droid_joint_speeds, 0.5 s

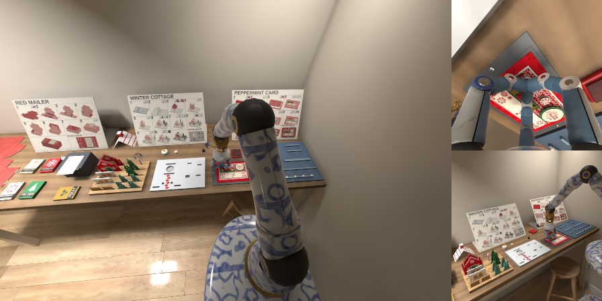R joints -14 39 2 102 -2 38 86, 516 122 20, 0 0 -100, 35 -94 0, 0, tips 0 -5 132, 6 3 132, -5 3 131. Torso joints 506. Base. Head -5 49. Camera 18 144 727, 65 -6 -76, -9 -100 0

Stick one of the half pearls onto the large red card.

[0.31, -0.22, 0.02, 0.24, 0.01, -0.04, -0.37, 0.87, 0.000, -0.057, 0.032, 0.060, 0.036, 0.047, -0.064, 0.036, 0.048, 0.000, 0.000, 0.000, 0.000, 0.00, 0.00]
